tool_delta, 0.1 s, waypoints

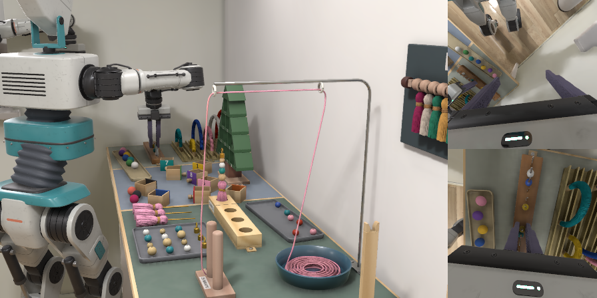R -289 504 2180, -3 99 14, 97 0 25, 17. L -628 259 2208, 0 100 0, -94 0 35, 128. Base. Camera 548, 0 23 97, 100 0 0

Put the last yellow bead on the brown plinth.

R498500512500500500510 L500501500 B501500500
